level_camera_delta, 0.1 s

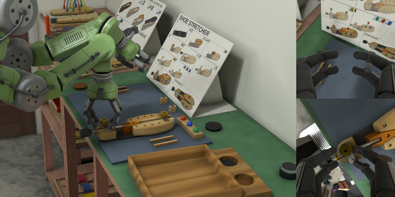R -131 748 1401, 0 100 0, 100 0 -5, 36, tips 18 -26 146, 18 26 146, -18 26 146, -18 -25 146. L -20 678 1726, 45 74 50, 75 0 -67, 28, tips 18 22 130, 18 -21 130, -18 -22 131, -18 22 131. Base. Camera 816, 1 43 90, 100 -2 0

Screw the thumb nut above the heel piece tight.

R500500501500504500492t500504500i500496500m500495500r500504500 L500500500500500500501t500500500i500500500m500500500r500500500 B500500500
